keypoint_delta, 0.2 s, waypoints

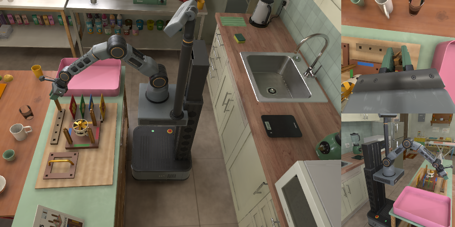R -615 1157 1019, -56 80 -20, -34 0 94, 19. Base. Camera 1336, 6 78 62, 100 -7 0

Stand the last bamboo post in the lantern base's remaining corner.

R496490499504500501512500463 B500500500
